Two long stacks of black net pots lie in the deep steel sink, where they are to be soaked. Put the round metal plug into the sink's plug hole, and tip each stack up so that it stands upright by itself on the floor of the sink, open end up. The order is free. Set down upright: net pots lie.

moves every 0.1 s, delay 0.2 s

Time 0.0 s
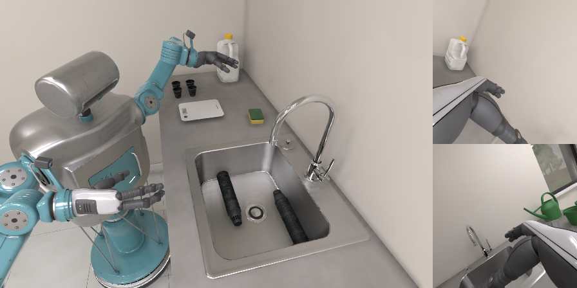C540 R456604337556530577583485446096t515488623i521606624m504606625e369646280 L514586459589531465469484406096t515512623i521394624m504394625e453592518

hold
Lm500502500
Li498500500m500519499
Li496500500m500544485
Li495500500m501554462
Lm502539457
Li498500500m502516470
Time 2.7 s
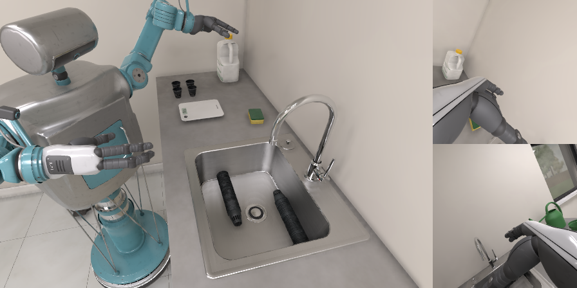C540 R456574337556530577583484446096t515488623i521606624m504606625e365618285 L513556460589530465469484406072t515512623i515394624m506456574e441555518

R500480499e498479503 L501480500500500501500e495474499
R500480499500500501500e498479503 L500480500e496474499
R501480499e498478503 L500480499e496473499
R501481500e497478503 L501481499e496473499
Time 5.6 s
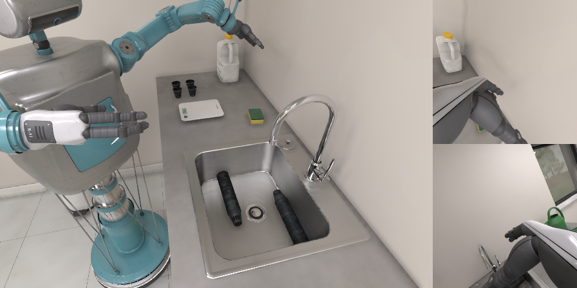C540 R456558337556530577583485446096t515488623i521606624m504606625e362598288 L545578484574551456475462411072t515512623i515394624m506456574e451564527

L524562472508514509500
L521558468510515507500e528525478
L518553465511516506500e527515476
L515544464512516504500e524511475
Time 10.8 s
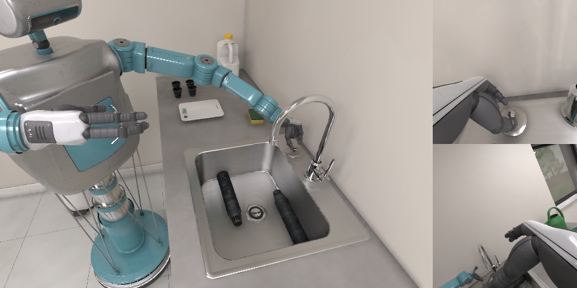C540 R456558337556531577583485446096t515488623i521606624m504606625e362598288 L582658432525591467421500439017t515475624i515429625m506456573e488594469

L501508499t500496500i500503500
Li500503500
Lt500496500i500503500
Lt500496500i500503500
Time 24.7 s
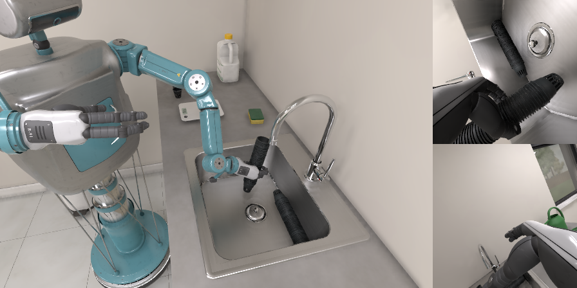C540 R457558337556531577583485446096t515488623i521606624m504606625e362598288 L539675416542547578415491551051t516488625i521422625m504422625e485595439

L523504514510501489500
L517502510507502491500
L510501506504501495500
L504501503t499486498i500509499m500504500e496509502
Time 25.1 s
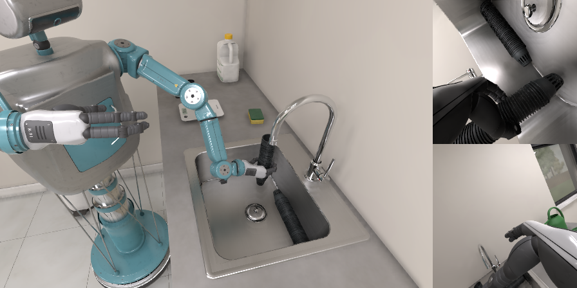C540 R457558337556531577583485446096t515488623i521606624m504606625e362598288 L551676423552525582416498554051t516488625i521422625m504422625e480606436

L501501501501500499500e498506504
L501500501
hold
hold
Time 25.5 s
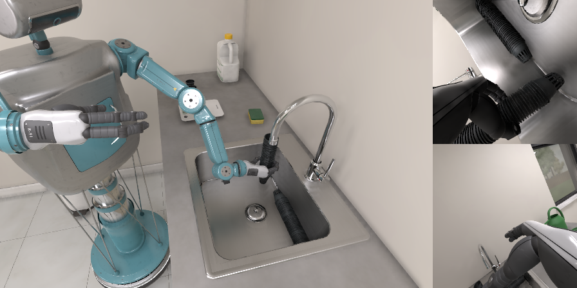C540 R456558337556531577583485446096t515488623i521606624m504606625e362598288 L553676424553520582416500554051t515488624i521422625m504421626e478610436

hold
L499503500
L499506500499500499500
L500508500
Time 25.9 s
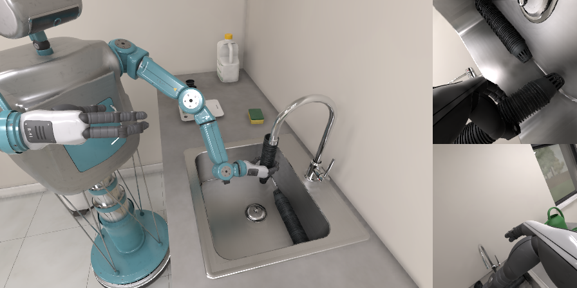C540 R456558337556530577583485446096t515488623i521606624m504606625e362598288 L553676424553520582416500554051t515488624i521422625m504421626e478610437

L500508500
L500507500
L500505500t501489499i500507499m500503499
L500503500t500496500i500502500m500501500
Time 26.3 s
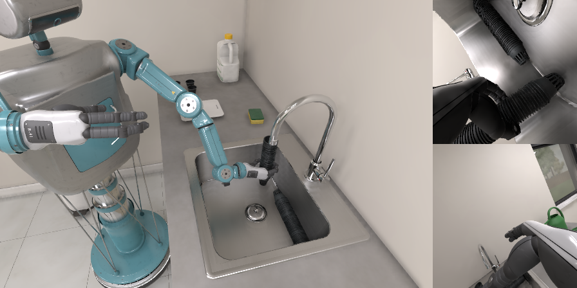C540 R457558337556531577583485446096t515488623i521606624m504606625e362598288 L553679424553521582416501554051t515488624i521422625m504421626e476613435

L500502500t500501500i500499500m500499500
Lt500501500i500499500m500499500
Lt500502500i500498500m500498500
Lt501502500i500498500m500497500
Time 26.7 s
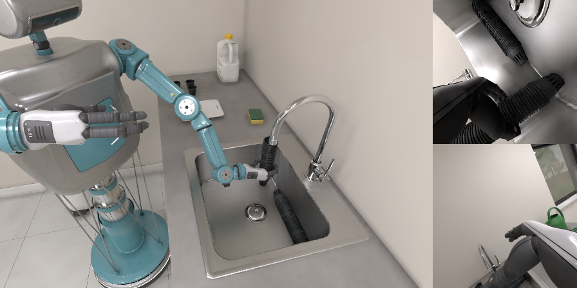C540 R456558337556530577583485446096t515488623i521606624m504606625e362598288 L553680424553520582416501554053t514489624i521421626m504421626e474615434

Lt501505500i500494500m500493500
Lt501509500i500489500m500489500
L500500500t500512500i500486500m500487500
L499499498t500508500
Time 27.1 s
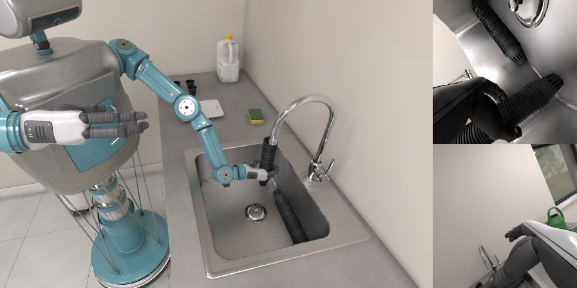C540 R456558337556530577583485446096t515488623i521606624m504606625e362598288 L553680424553521582416501554063t515493624i521416626m504415626e474615434

L497497496
L495493492
L493490489
L490486484
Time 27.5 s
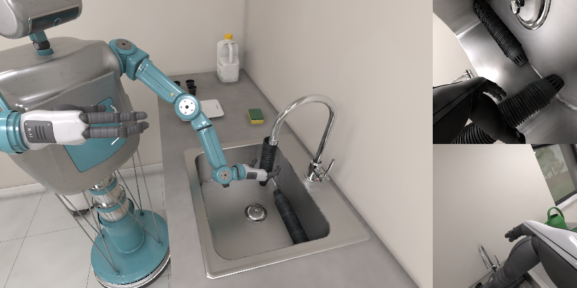C540 R456558337556530577583485446096t515488623i521606624m504606625e362598288 L552680423553521582416501554084t515503624i521404626m504404626e474615434

L487482480
L485477477
L484473476
L486472478
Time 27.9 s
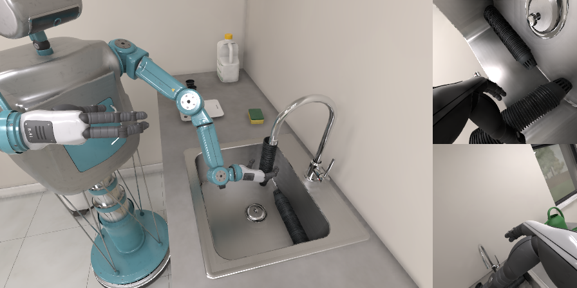C540 R456558337556530577583485446096t515488623i521606624m504606625e362598288 L548673416553521582416501554084t515503624i521404626m504404626e477609433

L488474481
L491479486
L494485491
L497492495
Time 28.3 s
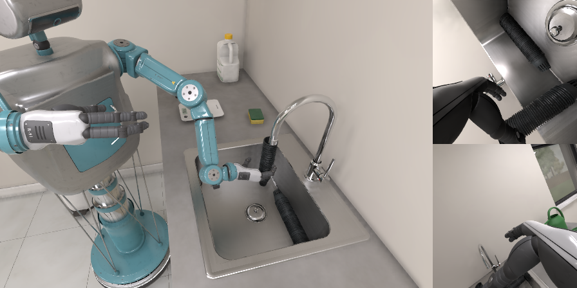C540 R456558337556530577583485446096t515488623i521606624m504606625e362598288 L542662407553521582416501554084t515503624i521404626m504404626e480601430

hold
hold
L500500500
L500499500
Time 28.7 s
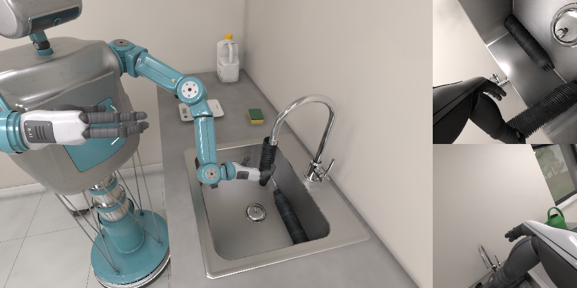C540 R456558337556530577583485446096t515488623i521606624m504606625e362598288 L541659405553521582416501554084t515503624i521404626m504404626e480598429

R500502500
R500505500e500505499 Le503502503
R501508500e501508499 Le506503504
R501510499e501510498 Le507502504
R501512499e501511498 Le508501503
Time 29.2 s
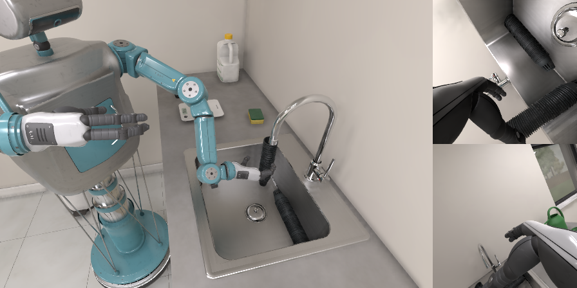C540 R456560337556530577583485446096t515488623i521606624m504606625e362599288 L541659405553521582416501554084t515503624i521404626m504404626e480598430

R500514500e501514498 L500499500e508501503
R500516500e502516498 Le509502504
R500517500e502518498 Le510503505
R500519500e502519497 Le510504505
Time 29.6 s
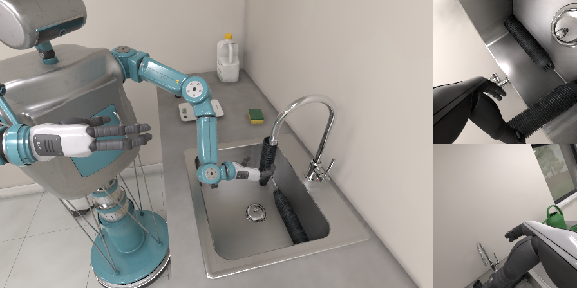C540 R457565337556530577583485446096t515488623i521606624m504606625e362604287 L541659405553521582416501554084t515503624i521404626m504404626e484599431

R500520500e502520497 L500499500e510504505
R500522500e502521497 Le510504505
R500522500e503522497 Le510505505
R500523500e503523497 Le509506505
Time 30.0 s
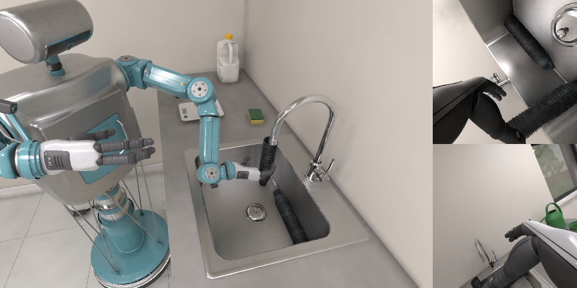C540 R457574337556530577583485446096t515488623i521606624m504606625e363612286 L541659405553521582416501554084t515503624i521404626m504404626e488600433

R500523500e502522497 Le509506504
R500523500e502522496 Le508506504
R500522500e503522496 Le508506504
R500522500e504522496 Le508507504
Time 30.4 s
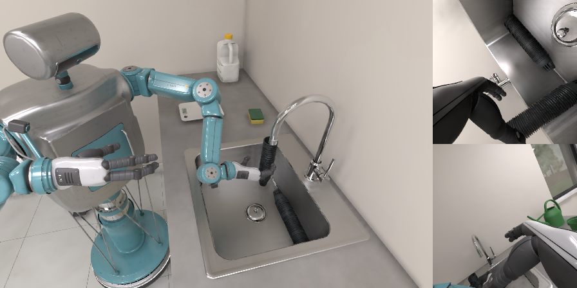C540 R457584336556531577583485446096t515488623i521606624m504606625e364622284 L541659405553521582416501554084t515503624i521404626m504404626e492602435

R500521500e504522496 Le508508505
R500520500e505521496 Le508508505
R500518500e505520496 Le507508504
R500517500e504518496 L500500500e506507503
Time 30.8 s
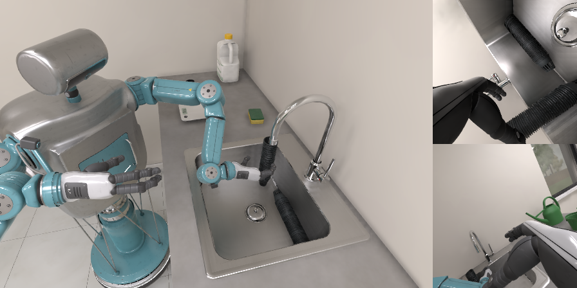C540 R457593336556531577583485446096t515488623i521606624m504606625e365631283 L541659405553521582416501554084t515503624i521404626m504404626e495605437

R500515500e503515496 Le505506503
R499514500e503513497 L500501500e504506502
R499511501e502512498 Le503505502
R500509501e502509499 Le503504501
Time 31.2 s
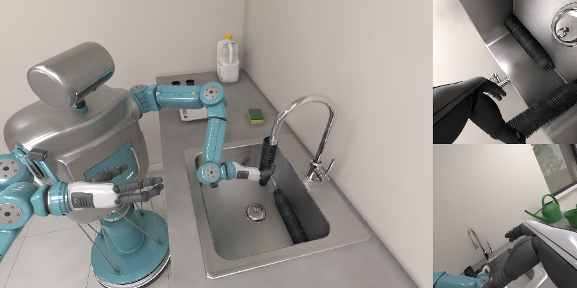C540 R457599336556531577583485446096t515488623i521606624m504606625e366639281 L541659405553521582416501554084t515503624i521404626m504404626e498608439

R500506501e501506499
R500504500e501504499
R499502500
hold
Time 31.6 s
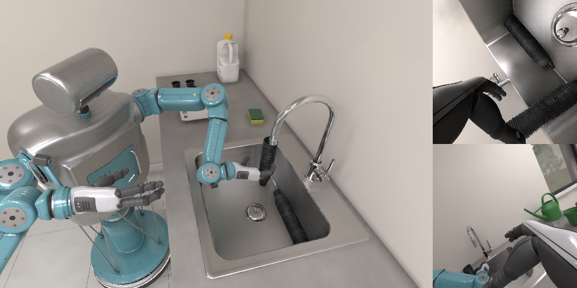C540 R457603337556530577583485446096t515488623i521606624m504606625e367643280 L541659405553521582416501554084t515503624i521404626m504404626e499610440

hold
hold
hold
L501502498499500500500
L504505494495499500500
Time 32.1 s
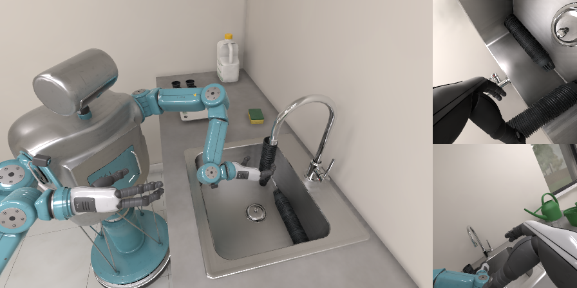C540 R456603337556530577583485446096t515488623i521606624m504606625e367643280 L541659405553521582416501554084t515503624i521404626m504404626e499610440

L508509488490497500500e499505492
L512512482484494500500e497504485
L514515476478492500500e496506482
L516517472474491500500e495508479
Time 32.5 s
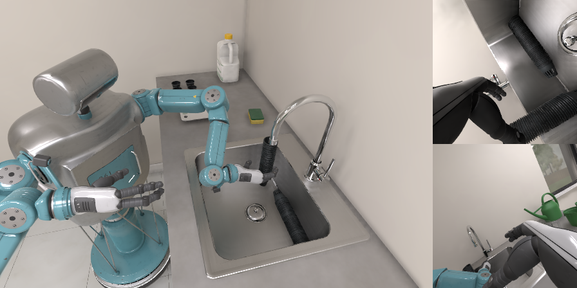C540 R456603337556531577583485446096t515488623i521606624m504606625e367643280 L543662402550529581414506551084t515503624i521404626m504404626e499611438

L516519468470490499500e494510478
L516518465467488499500e492510477
L515518464466487499500e491511477
L513515465466487499500e491511478
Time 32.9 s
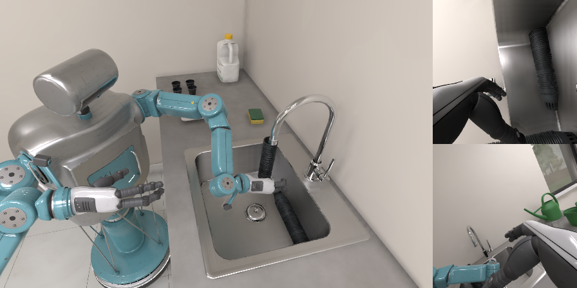C540 R456603337556531577583485446096t515488623i521606624m504606625e367643280 L549670389539559571408524532084t515503624i521404626m504404626e497614429

L511514467468487499500e491511480
L509510471471488499500e492510483
L507507476476490499500e493508486
L506505482482492499500e493505490
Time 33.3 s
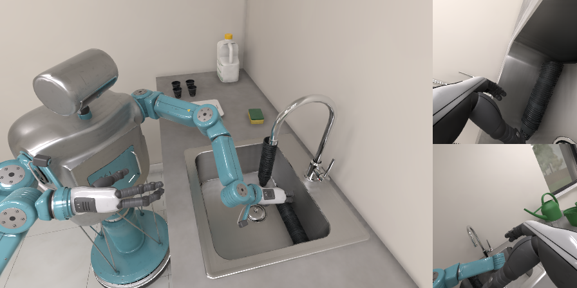C540 R456603337556531577583485446096t515488623i521606624m504606625e367643280 L554677374529586543405532499084t515503624i521404626m504404626e493619419

L503503489488495499500
L501501495
L501500499498499500500
hold
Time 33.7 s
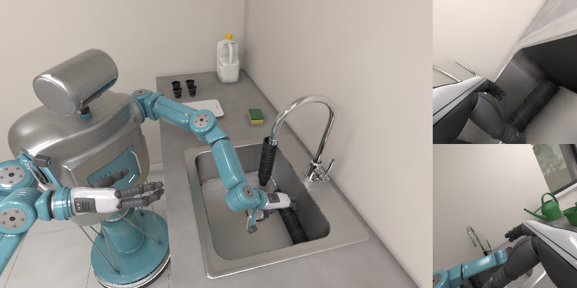C540 R456603337556530577583485446096t515488623i521606624m504606625e367643280 L556679366526593525407531482084t515503624i521404626m504404626e490622415

hold
L502503503501501499500t500499500
L505505506t500498500
L509509510t500494501i500503501m500502500
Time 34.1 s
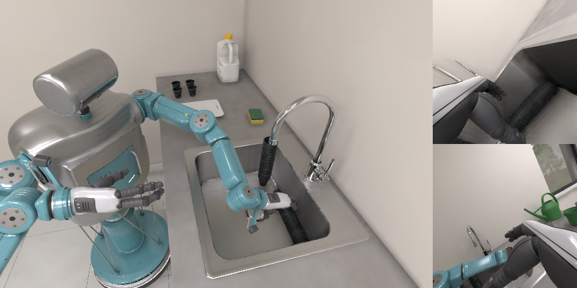C540 R456603337556530577583485446096t515488623i521606624m504606625e367643280 L556679366526594524407531481084t515503624i521404626m504404626e490622414

L511511512500500499500t500499500i500501500m500499500
L512513514t500496500i500503500m500501499
L512512513500500500500t500500499i500499499m500502499
L510509510500500501500t500499500i500499500m500501500
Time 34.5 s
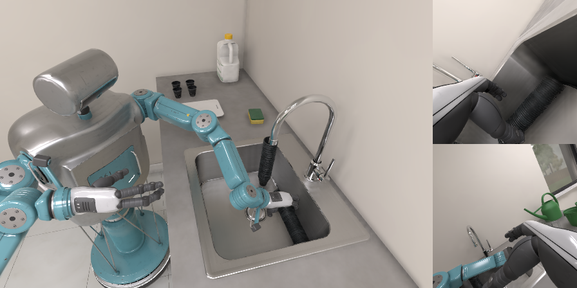C540 R456603337556530577583485446096t515488623i521606624m504606625e367643280 L560683371528593525407532482080t515500625i521406626m504404626e492624417

L507506506t500502500i500501500m500501501
L503504503m500501500
Lt500501500i500501500m500501500
hold
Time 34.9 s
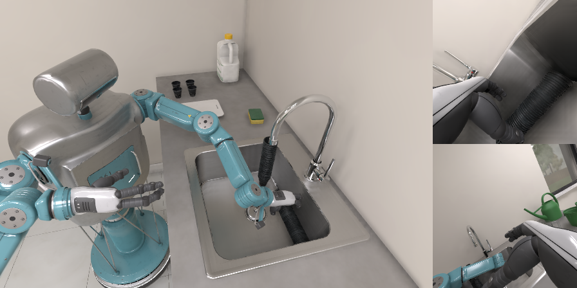C540 R456603337556531577583485446096t515488623i521606624m504606625e367643280 L563687374527593525407532482078t515499625i521406626m504406626e493626419

L500500500
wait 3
Le498493496
Le496488493
Le496488492
Le496490492
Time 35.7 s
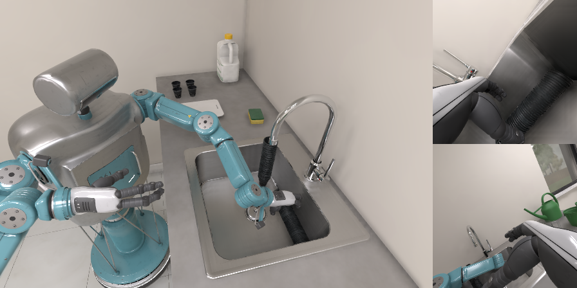C540 R456603337556530577583485446096t515488623i521606624m504606625e367643280 L563687374527593525407532482078t515500625i521407626m504406625e492625418

Le495490491
hold
L500499500
hold
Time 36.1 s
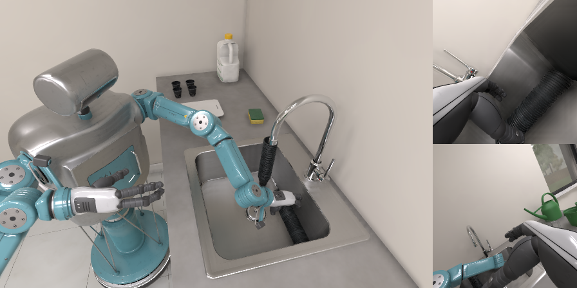C540 R457603337556531577583485446096t515488623i521606624m504606625e367643280 L564687374527593525407532482078t515500625i521407626m504406625e491621415

hold
hold
L502510502501500499500
L504521505502500498500
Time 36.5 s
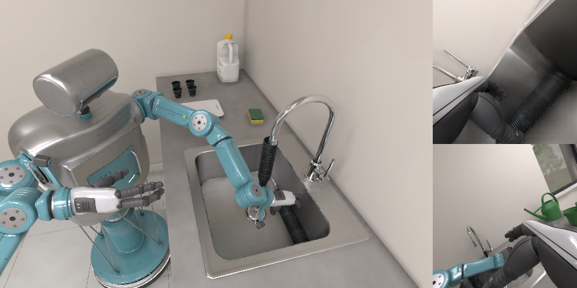C540 R456603337556530577583485446096t515488623i521606624m504606625e367643280 L564687374527593525407532482078t515500625i521407626m504406625e490620415

L504529505502499497500e497531498
L504529504502499497500e495536498
L502524504e495529498
L500516501e496517499
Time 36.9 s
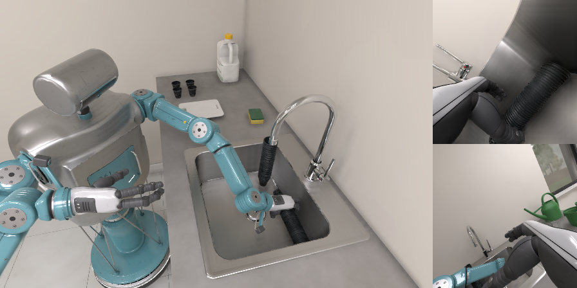C540 R456603337556531577583485446096t515488623i521606624m504606625e367643280 L565696376529592527408535482078t515500625i521407626m504406625e490627414

L494507499e500505501
L489501498e505495505
L486497497e506493507
L486498497i500502500e506495508
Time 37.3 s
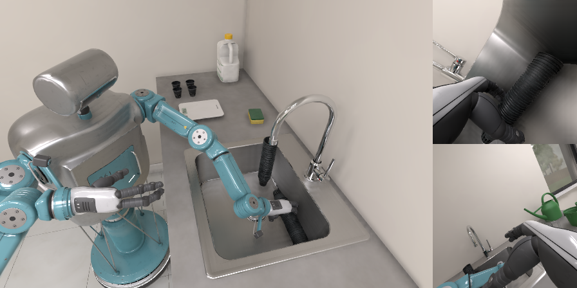C540 R456603337556530577583485446096t515488623i521606624m504606625e367643280 L564701377530591528408536482079t515500625i521405626m504406625e488636413

L485498497e506497507
L485498497i500502500e505497506
L486499497e503497504
L489499498i500502500e502499503
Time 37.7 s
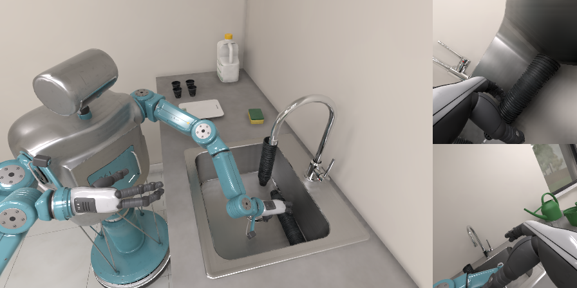C540 R456603337556531577583485446096t515488623i521606624m504606625e367643280 L558700375531591528408536482079t515500625i521405625m504406625e491633417

L494493499i500502500e503498505
L499488500
L509489501i501500500
L519496501i500499500
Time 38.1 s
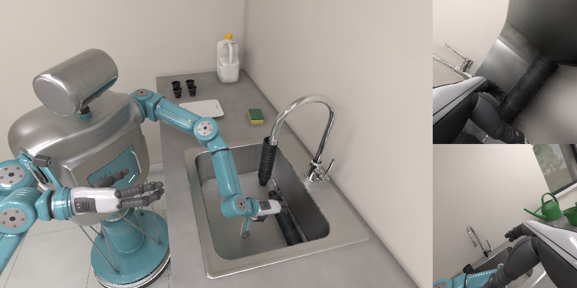C540 R456603337556530577583485446096t515488623i521606624m504606625e367643280 L554698374530591528408536482078t515500625i521408625m504406625e492632419

L523504501
L520509501
L513507501
L506503500
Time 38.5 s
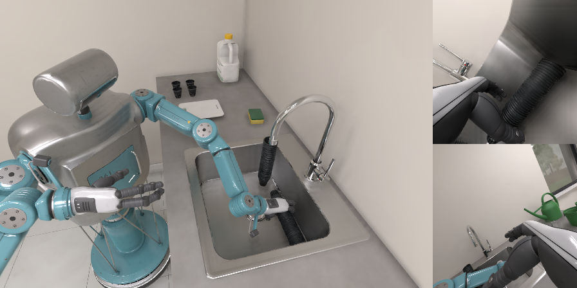C540 R456603337556531577583485446096t515488623i521606624m504606625e367643280 L561697375530591528408535482078t515500625i521407625m504406625e491633417

hold
hold
L500500500
hold
hold
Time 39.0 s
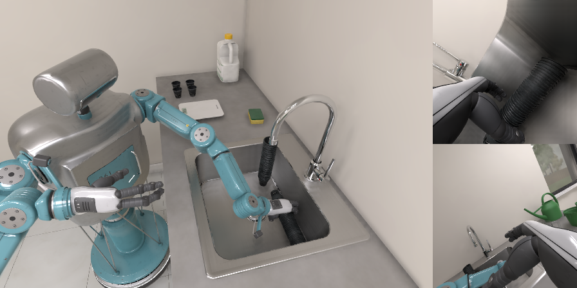C540 R456603337556530577583485446096t515488623i521606624m504606625e367643280 L564698375530591528408536482078t515500625i521407625m504406625e489636415

L502502500498501498500t500496500i500505500m500505500
L503504499497502496500
L506506498495503494500t500496500m500504500
L508508498493503493500i500502500m500501500
L507510498494503493500t500493500i500505500m500502500
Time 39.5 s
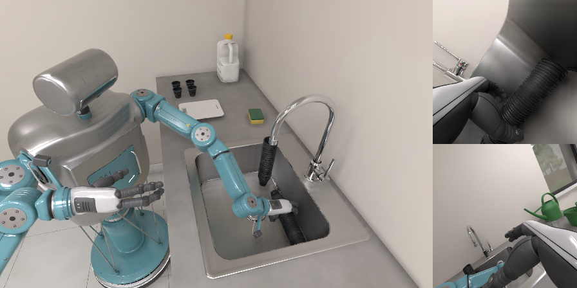C540 R456603337556530577583485446096t515488623i521606624m504606625e367643280 L565699375534591524409539483071t515497625i521411625m504411625e489636416

L504511498496503495500t500496500i500503500m500504500
L502509499t500492500i500507500m500509500
L501506500t500489500i500511500m500512500
L500503500t500489500i500512500m500512500
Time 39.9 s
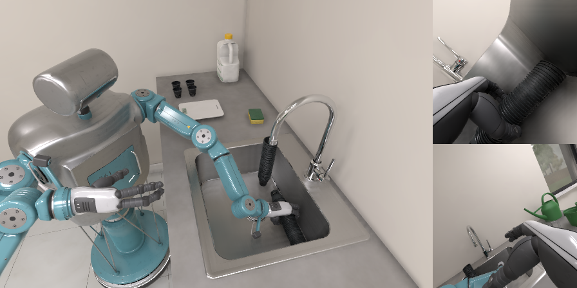C540 R456603337556530577583485446096t515488623i521606624m504606625e367643280 L568703374542589516412545484062t515491625i521415625m504414625e490639417

Lt500501500i501500500m500500499
Lt500495499i500502499m500500499
Lt501489499i500505499m500502499
Lt501487498i500508499m500505499
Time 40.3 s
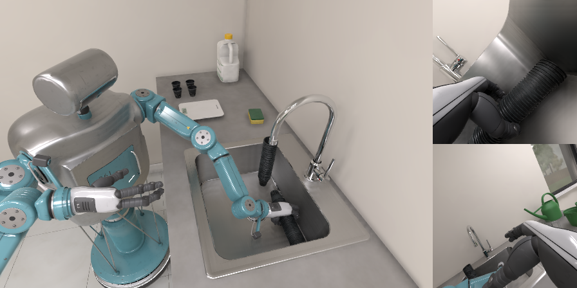C540 R456603337556530577583485446096t515488623i521606624m504606625e367643280 L568704374543589516412545483054t515488625i521420625m504420625e489640417

Lt501489499
L500501500t501488498i500510499m500507499
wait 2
L500498500498499500500
L500495500495499499500
L500489501492498498500
L501483502489497497500
